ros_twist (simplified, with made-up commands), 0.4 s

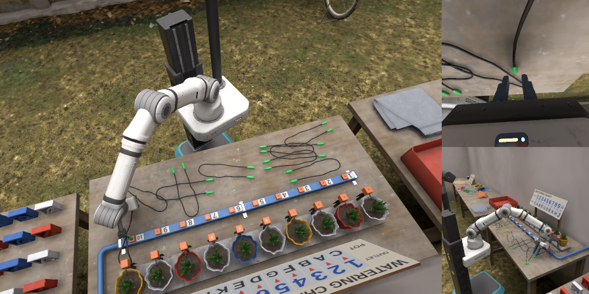R 308 -537 44, -48 15 -87, -28 -96 -1, 24. Base. Camera 802 -364 969, -45 26 -85, 56 83 -5

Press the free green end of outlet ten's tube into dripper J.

twist: {linear: {x: 0.003, y: -0.001, z: -0.052}, angular: {x: 0.00, y: 0.00, z: -0.02}}
gripper: {position: 0.024}
cmd_vel: {linear: {x: 0.000, y: 0.000}, angular: {z: 0.000}}
